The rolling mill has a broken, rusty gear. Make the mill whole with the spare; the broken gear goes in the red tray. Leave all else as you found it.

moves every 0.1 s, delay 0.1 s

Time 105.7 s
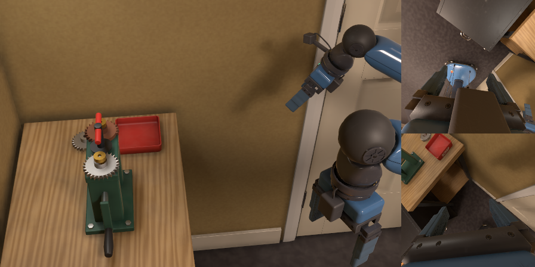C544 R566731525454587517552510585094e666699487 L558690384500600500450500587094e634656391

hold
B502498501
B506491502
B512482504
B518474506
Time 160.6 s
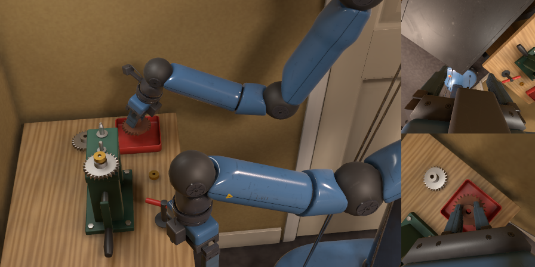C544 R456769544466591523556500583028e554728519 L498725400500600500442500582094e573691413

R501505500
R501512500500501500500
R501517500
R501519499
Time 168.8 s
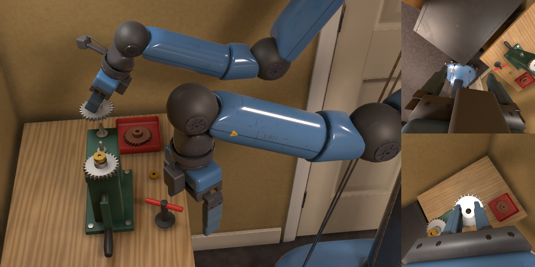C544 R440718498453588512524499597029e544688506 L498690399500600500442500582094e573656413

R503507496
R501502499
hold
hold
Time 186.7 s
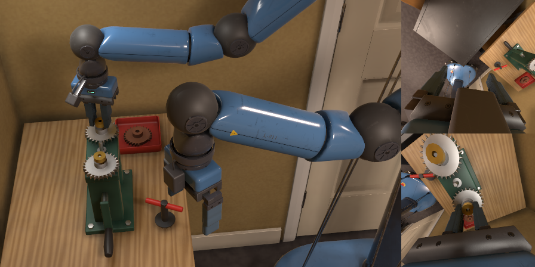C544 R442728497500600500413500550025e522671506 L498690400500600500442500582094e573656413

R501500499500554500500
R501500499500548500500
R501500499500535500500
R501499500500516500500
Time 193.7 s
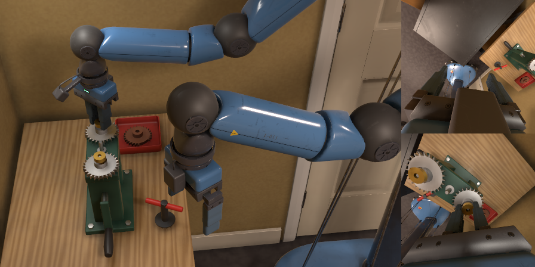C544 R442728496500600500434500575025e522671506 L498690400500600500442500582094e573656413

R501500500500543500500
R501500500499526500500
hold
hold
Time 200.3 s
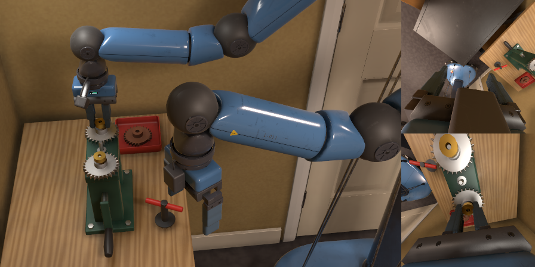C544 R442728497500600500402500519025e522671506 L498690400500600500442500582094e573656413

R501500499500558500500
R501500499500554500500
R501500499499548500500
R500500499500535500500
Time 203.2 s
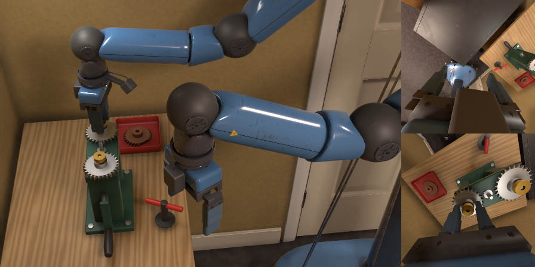C544 R442728496500600500506500400035e522671506 L498690399500600500442500582094e573656413

R501500500500442500500
R501500500500443500500
R500499500500443500500
R500500500500442500500
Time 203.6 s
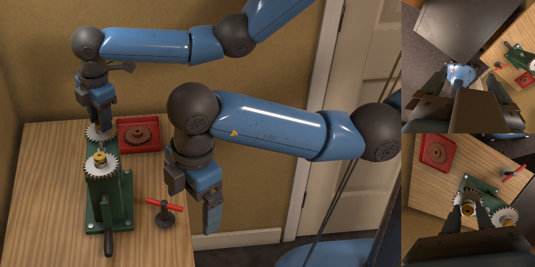C544 R443728496500600500581500441035e522671506 L498690399500600500442500582094e573656413

R500500500500442500500
R500500500500442500500
R500499500500443500500
R501499500500443501500
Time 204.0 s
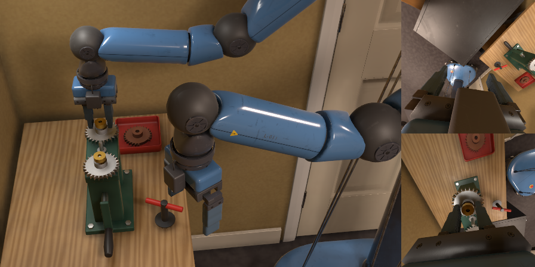C544 R442728496501600500597499525035e521671506 L498690399500600500442500582094e573656413

R501499500500443501500
R501500500500448500500
R500500500500457500465
R500500500500475500500
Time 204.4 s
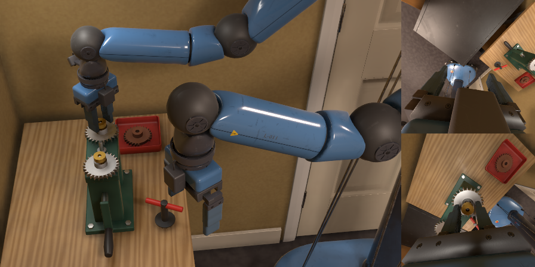C544 R443728496500600500552500585035e522671506 L498690399500600500442500582094e573656413

R500500500500491500500
R500499500
hold
hold
R500499500500503500500
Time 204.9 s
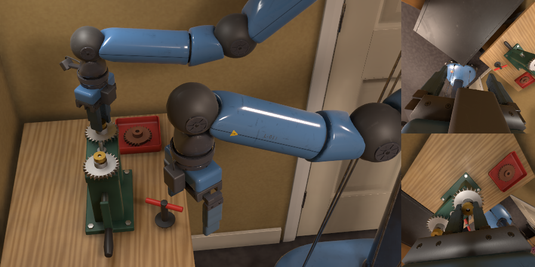C544 R443728496500600500545500589025e522671506 L498690399500600500442500582094e573656413

R500499500500517500500
R500499500500532500500
R500499500500543500500
R500499501500549500500
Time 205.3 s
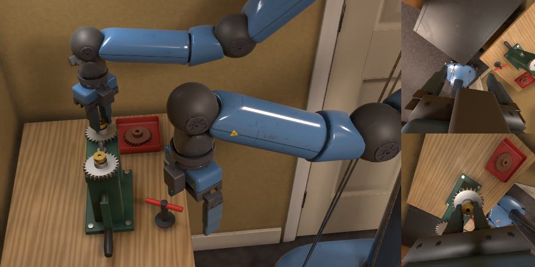C544 R442728496500600500578500562025e522671506 L498690399500600500442500582094e573656413

R500499501500551500500
R501499501500552500500
R501499501500552500500
R501499501500552500500
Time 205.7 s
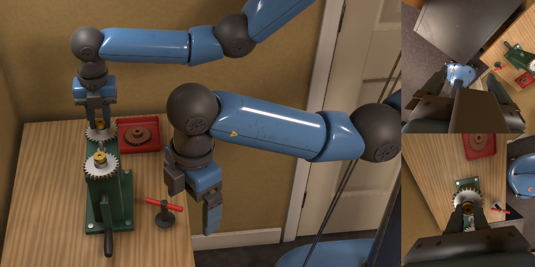C544 R442728496500600500598500479025e522671506 L498690399500600500442500582094e573656413

R501499501500552500500
R502499501500552500500
R502499501500552500500
R502499501500552499500
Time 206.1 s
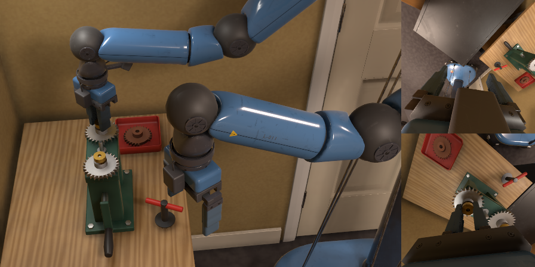C544 R442729496500600500562500421025e522671506 L498690399500600500442500582094e573656413

R502499501500552499500
R502499500500550500500
R502499500500545500500
R503499500500539499500
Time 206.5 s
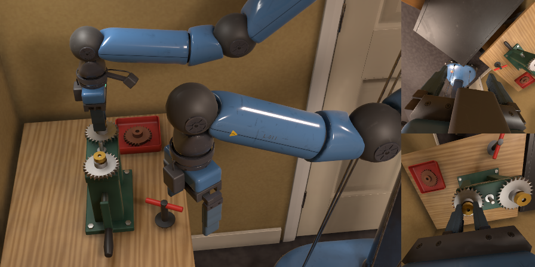C544 R442729496500600500493500400025e522671506 L498690400500600500442500582094e573656413

R503499500500532499500
R501499500500526500500
R500499500500516500500
hold
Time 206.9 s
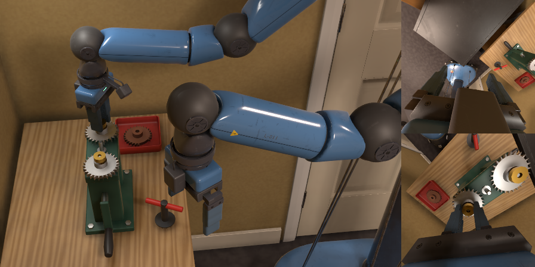C544 R443729496501600500458500409027e522671506 L498690399500600500442500582094e573656413

hold
R500499500500501500512
hold
hold
hold
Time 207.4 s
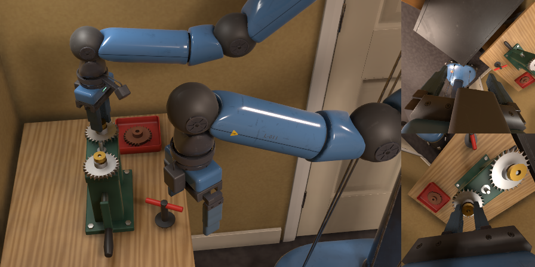C544 R442728496501600500457500410037e521671506 L498690399500600500442500582094e573656413

hold
hold
R501499500
R501493500
R501487500500499501500
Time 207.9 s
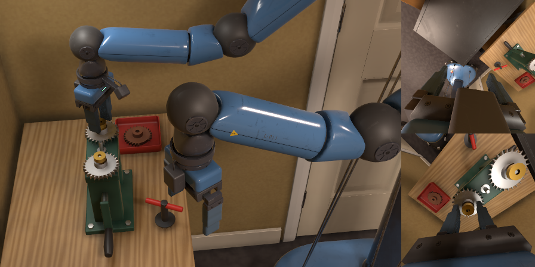C544 R442727496501600500457500410039e522671506 L498690399500600500442500582094e573656413

R504483498500494501500
R509482494501486501503
R515487490502476503500
R520495486502467504500
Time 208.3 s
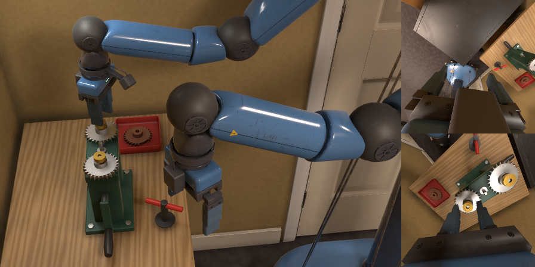C544 R446720494497600501477500403040e526675505 L498690400500600500442500582094e573656413

R522504484503460504500
R522511484505456504500
R522516484506454504500
R521519485507454504500
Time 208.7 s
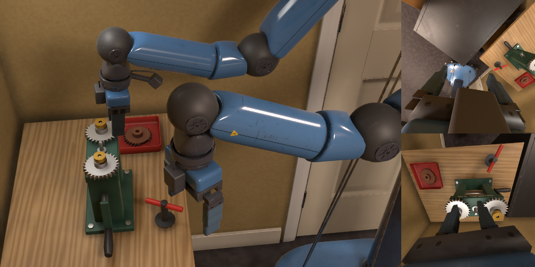C544 R456724486489599504541508409042e538684503 L498690399500600500442500582094e573656413

R520521485508454504500
R520521486509454504504
R520522486510454503500
R520523486511454502505
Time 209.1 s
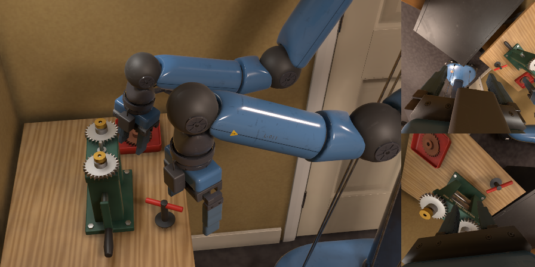C544 R464734480480598507589520459046e550690502 L498690399500600500442500582094e573656413

R520523485512454502500
R519523486513455503500
R519523486514455502500
R520523486515455501500
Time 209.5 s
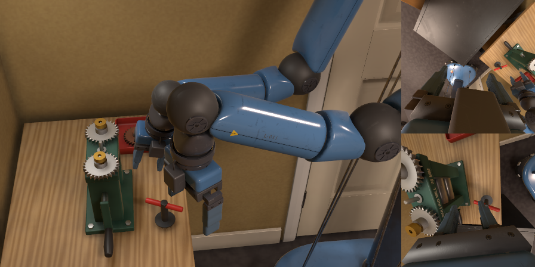C544 R473744473472596510592524529047e561695502 L498690399500600500442500582094e573656413

R520523486516456501500
R519522486516458501503
R517520488515462501500
R515517490514467501500
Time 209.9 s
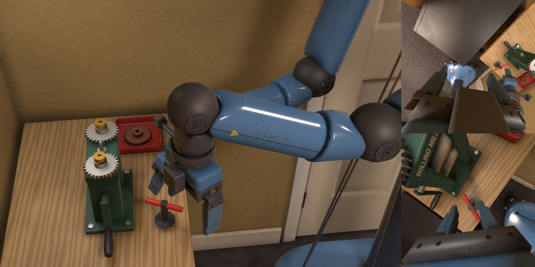C544 R482755467463592512550508586047e569697503 L498690399500600500442500582094e573656413

R510512493510477500500
R506507495506486500500
R503503497503493500500
R502501499
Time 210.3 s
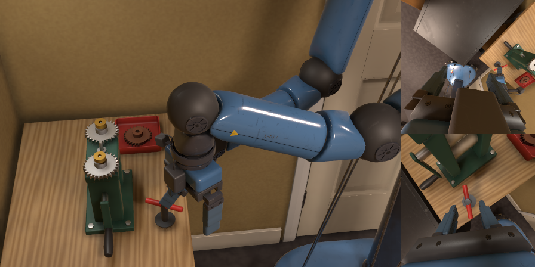C544 R484758465461591513532500595050e572697504 L498690399500600500442500582094e573656413

R500500500500500500500
R500500500500500500500
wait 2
R493507503
R487516504
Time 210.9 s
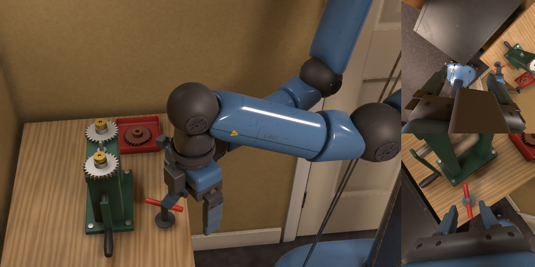C544 R484759465461591513532500595050e571697503 L498690399500600500442500582094e573656413

R487522504
R491525503
R493524502
R496519502500500500460
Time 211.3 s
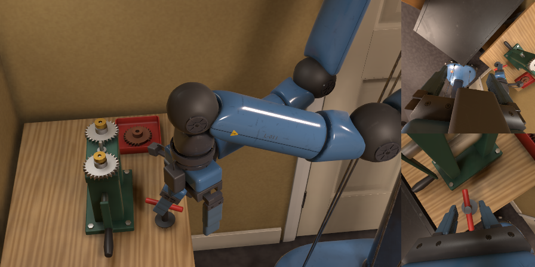C544 R479769467461591513532500595050e566696501 L498690399500600500442500582094e573656413

R498510501500500500460
R500504500500500500460
R500501500
hold
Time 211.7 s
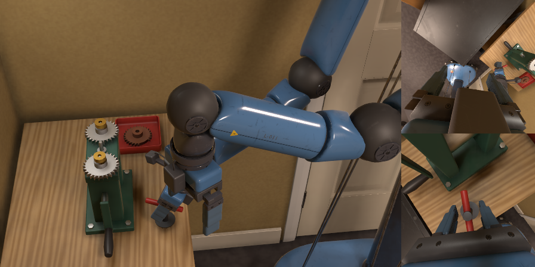C544 R478773467461591513532500595042e565695500 L498690399500600500442500582094e573656413

R500499500500500500466
hold
hold
hold
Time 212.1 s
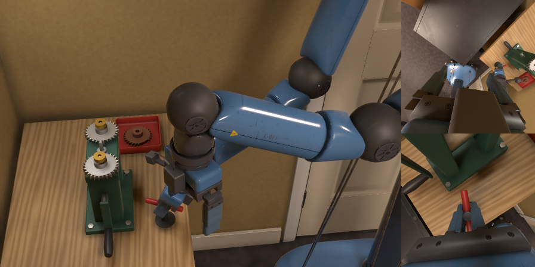C544 R478773467461591513532500595018e565695500 L498690399500600500442500582094e573656413

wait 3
R500492500
R499483501
R496470506500505500500
R493458511500511500500
R487450517500518500500
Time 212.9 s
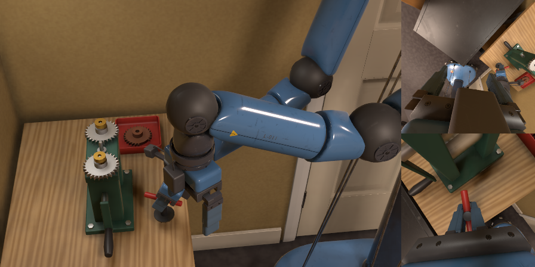C544 R476764469462591515537500593018e566696501 L498690399500600500442500582094e573656413

R483448521500524500500
R480449523501527500500
R479449523501527500500
R478448522500528500500
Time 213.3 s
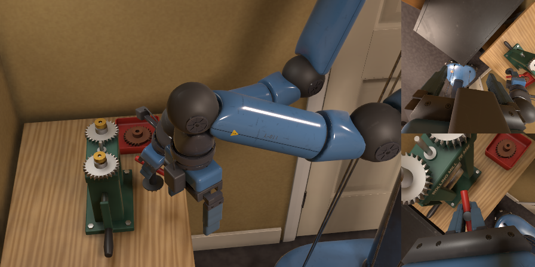C544 R469742478469591528567500574018e556692498 L498690399500600500442500582094e573656413

R476449520500528500500
R472451516500529500500
R469455512500529500500
R466466504500525500500
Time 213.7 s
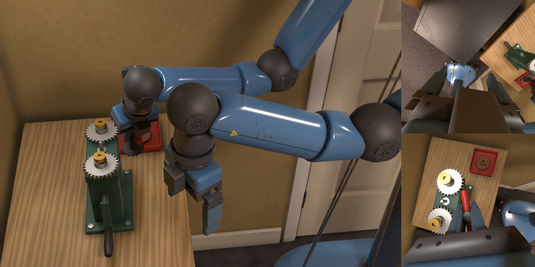C544 R458720486484591537592500539018e537681494 L498690400500600500442500582094e573656413

R466479497500521500500
R474494495500515500500
R484505495500509501500
R493508497
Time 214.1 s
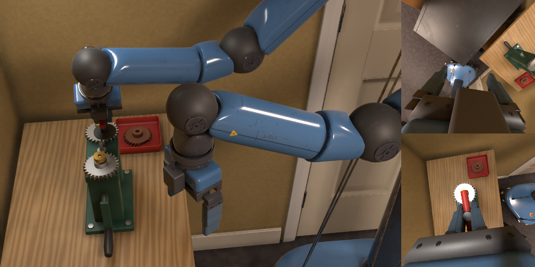C544 R445714486496591541599499511018e521666490 L498690399500600500442500582094e573656413

R499504499
R502501500500500500500
hold
hold
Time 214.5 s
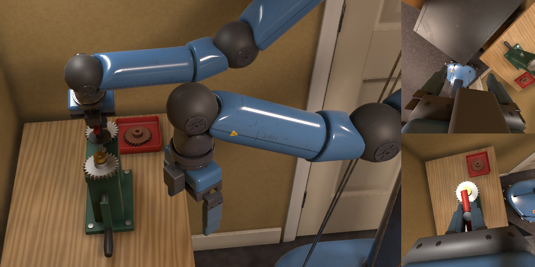C544 R444716485496591541600500510018e521665489 L498690400500600500442500582094e573656413

hold
R500502500
R500505500
R500507500
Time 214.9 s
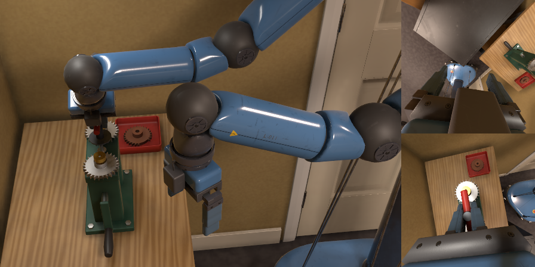C544 R444718485496591541600500510018e521665489 L498690399500600500442500582094e573656413

R500507500
R501508500
R501509500
R501509500
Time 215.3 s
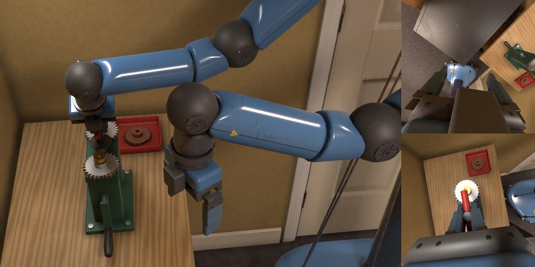C544 R444722485496591541600500510018e521665489 L498690399500600500442500582094e573656413

R501507500
R501504500
hold
hold
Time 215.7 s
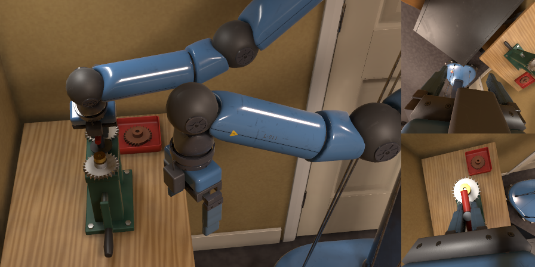C544 R444724485496591541600500510018e521665489 L498690399500600500442500582094e573656413

hold
R501501500500500500514
hold
hold
R500500500
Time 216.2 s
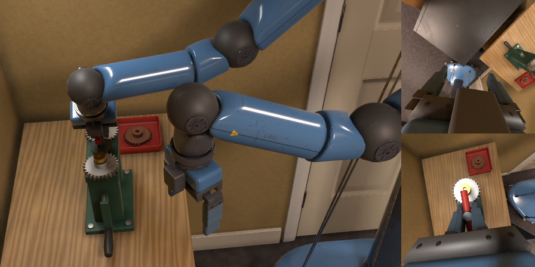C544 R444725485496591541600500510032e521665489 L498690399500600500442500582094e573656413

R500498499499500500520
R500490496
R501481492500500500511
R504476490499499501500
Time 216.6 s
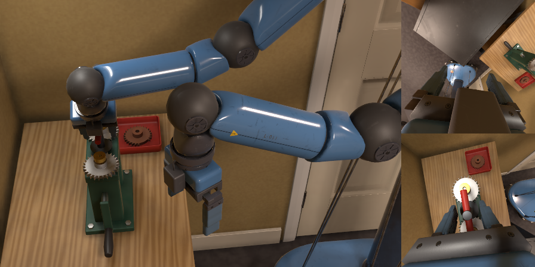C544 R444722484496591540600500510057e521665488 L498690400500600500442500582094e573656413

R507476491497499502514
R512483495493499505500
R518490499489498508500
R522494502487498509500
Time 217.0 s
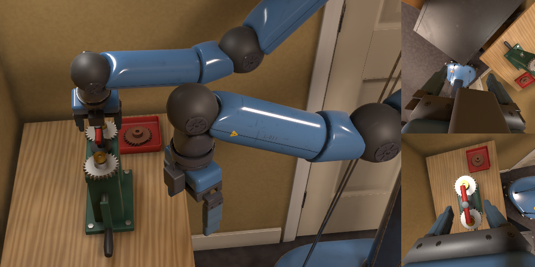C544 R448713480490594533599507511071e529674491 L498690399500600500442500582094e573656413

R524494504485498510517
R528494504483497513500
R532493504481497515500
R530493504482497513506
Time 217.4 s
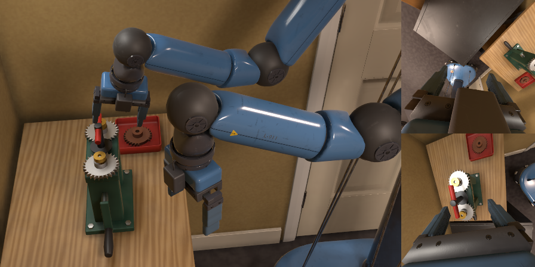C544 R459710481471595509595528511088e548689501 L498690400500600500442500582094e573656413

R523494502485497510500
R514496501491498507500
R506499501496499503500
R501500500
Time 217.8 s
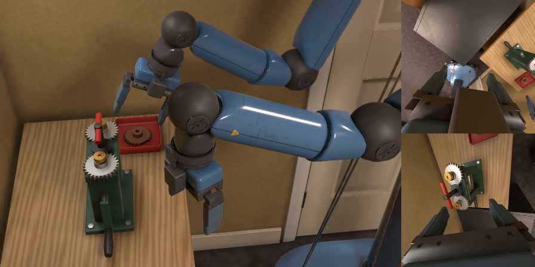C544 R468708482458590491590543508094e560695507 L499690400500600500442500582094e573656413

hold
R500500500
hold
hold
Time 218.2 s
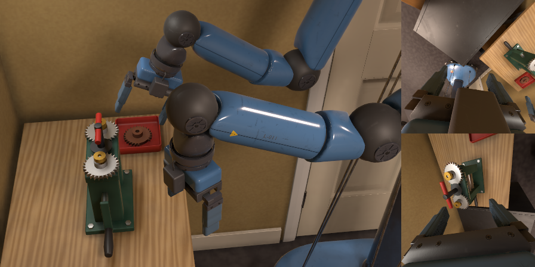C544 R468708482458590490590543508094e560695507 L498690399500600500442500582094e573656413

hold
hold
hold
hold
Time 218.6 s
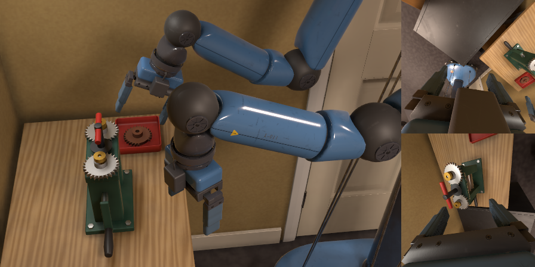C544 R468708482458590490590543508094e560695507 L498690400500600500442500582094e573656413

hold
hold
hold
hold
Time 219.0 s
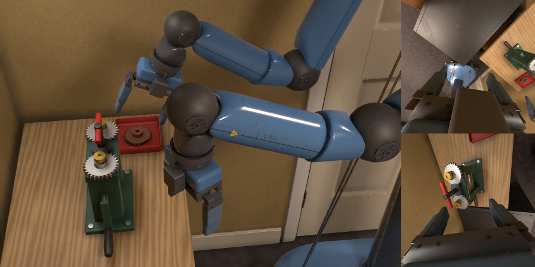C544 R468708482458590490590543508094e560695507 L498690399500600500442500582094e573656413

hold
hold
hold
hold
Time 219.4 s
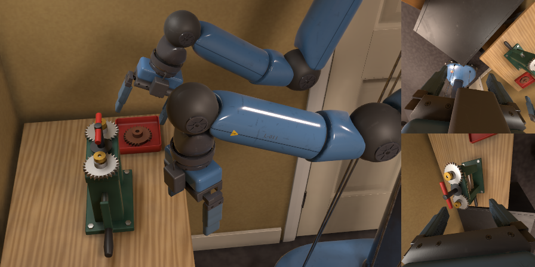C544 R468708482458590490590543508094e560695507 L498690399500600500442500582094e573656413

done
